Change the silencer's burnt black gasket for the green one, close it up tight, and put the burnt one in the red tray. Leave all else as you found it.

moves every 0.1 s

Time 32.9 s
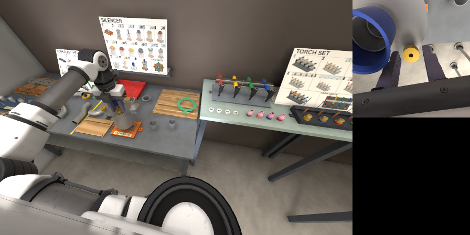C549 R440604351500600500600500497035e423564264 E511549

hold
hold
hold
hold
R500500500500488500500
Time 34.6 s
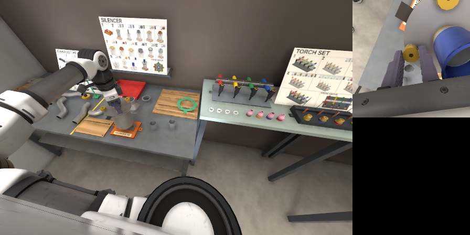C549 R440604351501600501437500578024e427549261 E511549

R500500499499441501500
R500500498500441500500e500499500
R500500498500440500500e499502499
R500500498499440500500
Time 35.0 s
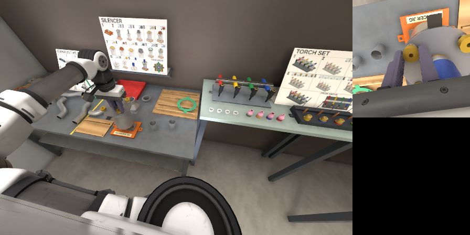C549 R440604351500600501400500503024e427549261 E511549

R500500499499441500500e500501501
R500500499499441500500e499503500
R500500498500443500500e499503500
R500500498500453501500e498505500
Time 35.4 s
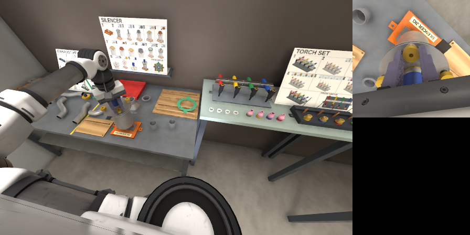C549 R440604351500600501433501426024e427549261 E511549

R501500499499466500511
R501500499499481500500
hold
hold
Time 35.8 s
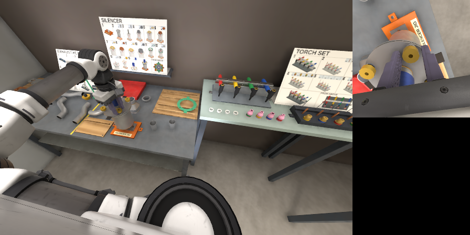C549 R440604351500600500460500408035e427550261 E511549

R500499500500503500500
R501495499500512500500
R501491498500525500500
R502491497500541500500
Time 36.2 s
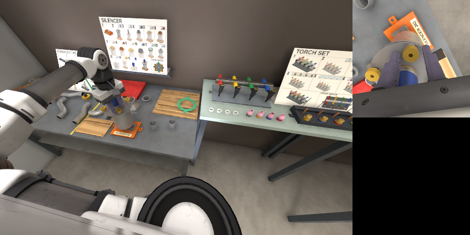C549 R440602350500600500444500417035e427550261 E511549

R502495497500552500500
R502498497499558500500
R500499499499559500500
R500500500500559499500
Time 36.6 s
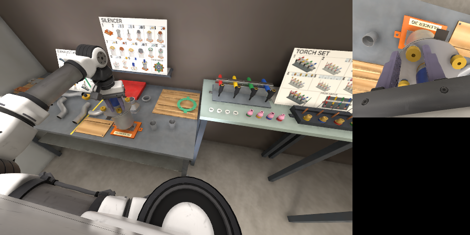C549 R441600349500600500401500483035e425555261 E511549

R500500501500559499500
R500500500500559500500e498509502
R500500500500559500500e500500500
R500500500500559500500
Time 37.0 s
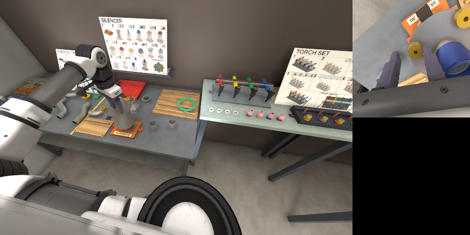C549 R441601349500600500423500564035e424558262 E511549

R500500500500559500500
R500500500500560500500e501497500
R500500500499559500500
R500499500499559500500e500501501
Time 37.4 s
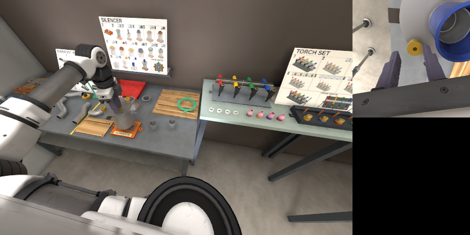C549 R441600349500600500489500599035e424558262 E511549

R500501500500559500500e501496500
R500501500500559500500
R500500500500559500500e499504501
R499502502500560500500
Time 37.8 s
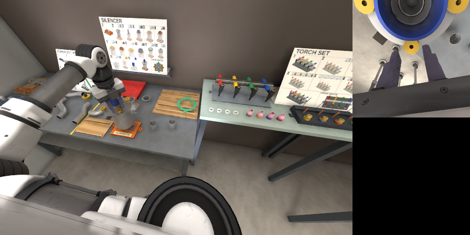C549 R441600349500600500575500566035e424559262 E511549

R498504503500557500500
R498507504499547500500
R498509503499534500465
R499507502500519500500
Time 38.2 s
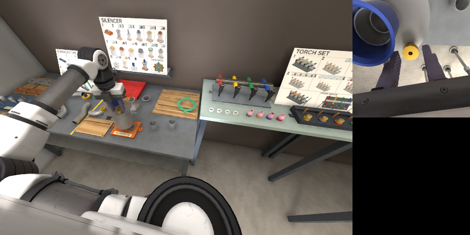C549 R440603351500600500600500503035e423564264 E511549

hold
hold
hold
hold
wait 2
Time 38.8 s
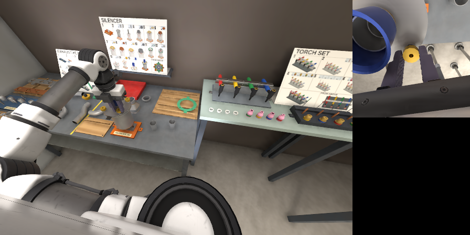C549 R440604351500600500600500497024e423565264 E511549

R500500500500485500500
R500500500500468500500
R500500500500453500500
R500500500500444500500
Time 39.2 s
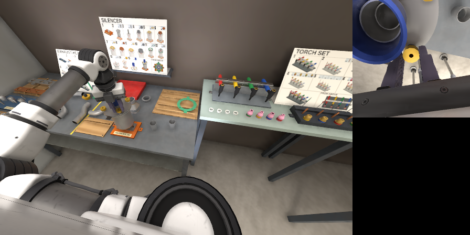C549 R440604351500600500596500527024e424563264 E511549

R500500500500440500500
R500500500500439500500
R500500499500439500500
R500500499500439501500
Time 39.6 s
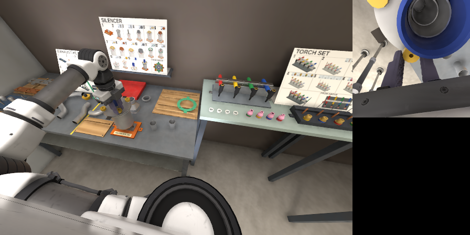C549 R440604351500600500531500595024e424559263 E511549

R500500499500439501500
R500500499500438500500e504484496
R500500499500438500500
R500500498500439500500
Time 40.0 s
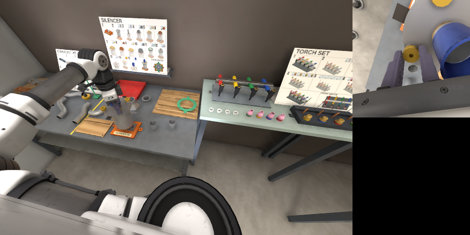C549 R440604351500600500454500589024e426552262 E511549

R500500498500439500500
R500500498500439501500e501496499
R500500499499439501500
R500500499499439500500e499503501
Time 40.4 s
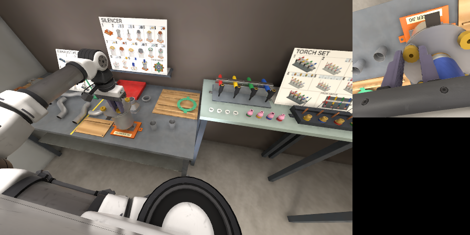C549 R440604351500600500400500509024e427549261 E511549

R500500498500438500500e500501500
R501500498500438500500e501498499
R501500499499439500500e500501500
R501500499499441500500
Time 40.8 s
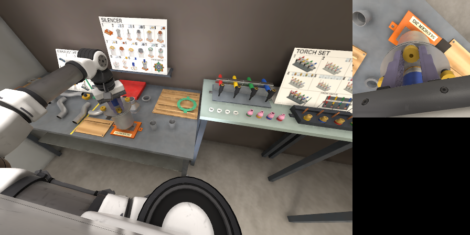C549 R440603351500600501431501428024e427549261 E511549

R501499499499451500500e499502501
R501498499500465501500e497508501
R501498499500481500500
R501497499
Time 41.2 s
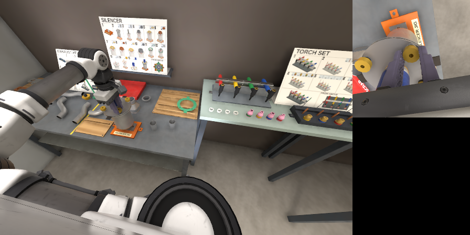C549 R440603351500600501478501402024e427550261 E511549

hold
hold
hold
R501486499499501500500
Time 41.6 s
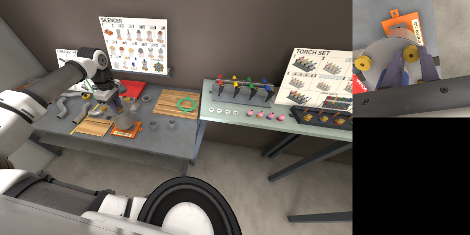C549 R440602351500600501479501402024e427550261 E511549

R501474499499503500500
R505471498500509500500
R510480497500517500500
R517499496500530500500
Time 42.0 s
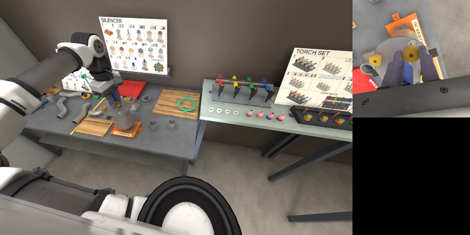C549 R443593350500600500461500408024e428546261 E511549

R524518493500541500500
R529532492500550500500
R532537491500554499500
R533540490499556499500
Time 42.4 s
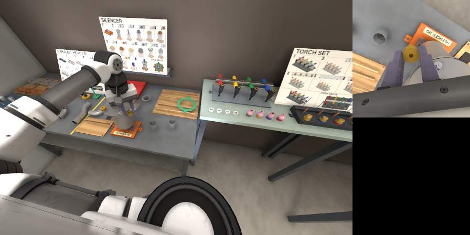C549 R455606346500600500409500458024e425555261 E511549

R533540490500555499500
R532541491500553499500
R529543491500549500500
R521546494500537500500e497531506
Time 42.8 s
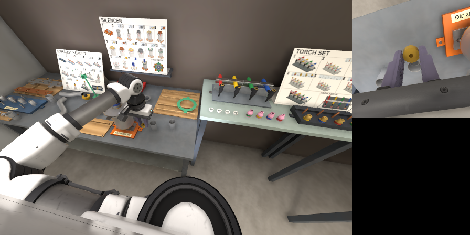C549 R468624342500600500405500530024e423568264 E511549

R513549496500523499500
R507551498500511499500
R503548499
R500537500
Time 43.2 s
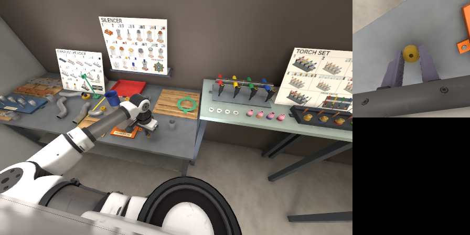C549 R471643342500600499410501544024e422580266 E511549

R499525500
R500516500
R500511500
R500505500
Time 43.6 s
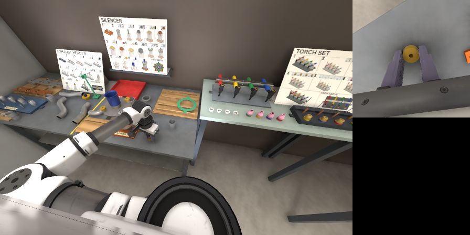C549 R471652342500600500410500544024e422583266 E511549

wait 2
R500501500
R500503500
R500505500
R500500500
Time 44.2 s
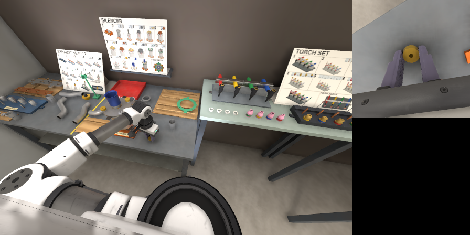C549 R470652342500600500410500544024e422584266 E511549

hold
hold
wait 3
R499500500500501500513
hold
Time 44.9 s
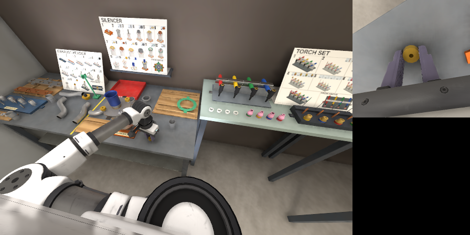C549 R470652342500600500410500544024e422584266 E511549

hold
hold
hold
hold
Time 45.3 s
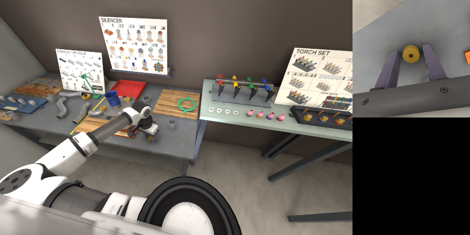C549 R470652342500600500410500544037e422583266 E511549

R500494500
R500481500
R500467500
R500454500
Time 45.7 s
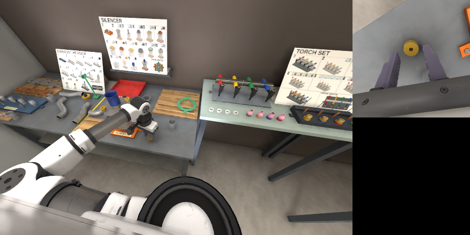C549 R470644342500600500410500544037e422579265 E511549

R500447500500500501500
R499445501
R497446503500502500500
R494446505499506500500e503479502
